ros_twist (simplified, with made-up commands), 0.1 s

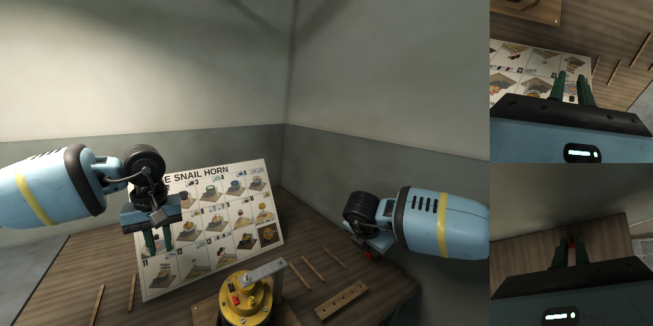R 633 -389 30, 22 -47 -85, -91 -42 0, 14. L 537 198 139, 0 1 -100, -39 92 1, 23. Base. Camera 220 0 465, 94 0 -34, 0 -100 0

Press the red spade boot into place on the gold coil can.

right_twist: {linear: {x: 0.029, y: 0.020, z: 0.110}, angular: {x: 0.00, y: 0.00, z: 0.26}}
right_gripper: {position: 0.000}
left_twist: {linear: {x: 0.000, y: 0.000, z: 0.000}, angular: {x: 0.00, y: 0.00, z: 0.00}}
left_gripper: {position: 0.023}
cmd_vel: {linear: {x: 0.000, y: 0.000}, angular: {z: 0.00}}
